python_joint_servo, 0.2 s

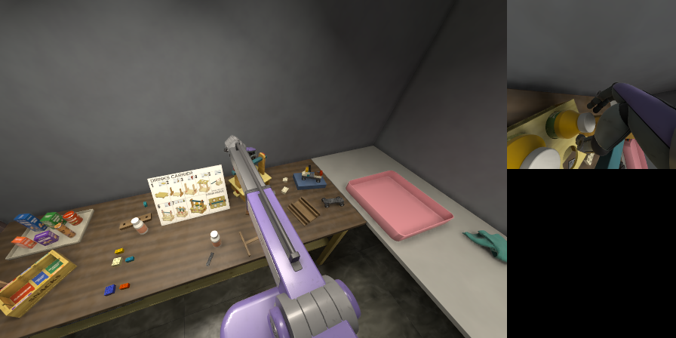R joints -1 88 283 -40 -75 45, 852 -109 185, -25 -24 -94, 70 -71 0, 52, tips 15 12 122, 24 79 122, 6 80 123, -8 30 74, -18 31 66. Torso joints 691. Base. Camera 36 145 897, 70 -23 -67, -31 -95 0
arm.servo_j([-0.011, 1.529, 0.283, -0.702, -1.317, 0.793])
arm.gripper.move(0.052)
arm.move_thumb(0.015, 0.012, 0.122)
arm.move_index(0.024, 0.079, 0.122)
arm.move_middle(0.006, 0.080, 0.123)
arm.move_ring(-0.008, 0.030, 0.074)
arm.move_little(-0.018, 0.031, 0.066)
torso.move(0.691)
base.move(0.000, 0.000, 0.000)

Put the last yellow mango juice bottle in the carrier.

arm.gripper.move(0.049)
arm.move_thumb(0.015, 0.015, 0.122)
arm.move_ring(-0.008, 0.031, 0.077)
arm.move_little(-0.018, 0.032, 0.068)
